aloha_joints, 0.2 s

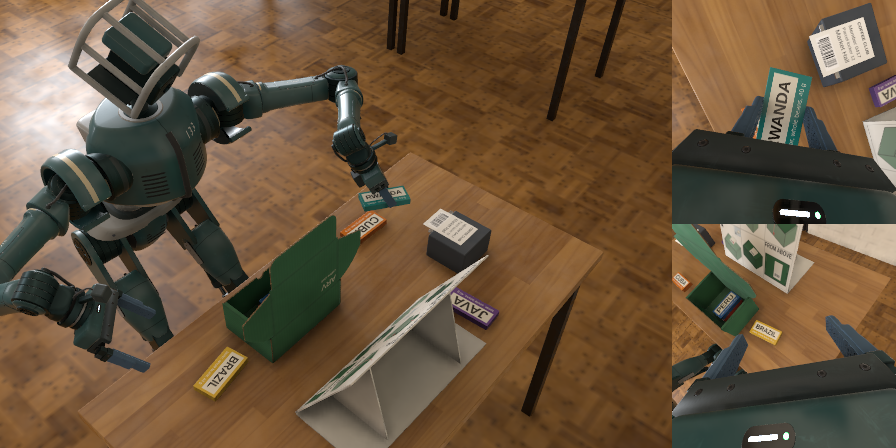R joints 67 74 -33 94 -72 83 -26, 492 -365 279, 50 53 -68, 74 -67 2, 110. L joints 88 63 -80 112 -116 103 101, 477 364 133, 29 38 -88, 83 -55 4, 56. Torso joints 258. Base. Camera 1270 -723 1331, -48 54 -70, 75 66 0
[1.540, 1.104, -1.393, 1.960, -2.027, 1.791, 1.761, 0.51, 1.172, 1.291, -0.581, 1.647, -1.262, 1.448, -0.461, 1.00, 0.258, 0.000, 0.000, 0.000]

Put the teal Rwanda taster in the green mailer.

[1.546, 1.012, -1.374, 2.026, -2.007, 1.824, 1.781, 0.40, 1.171, 1.291, -0.581, 1.647, -1.261, 1.447, -0.461, 1.00, 0.258, 0.000, 0.000, 0.000]
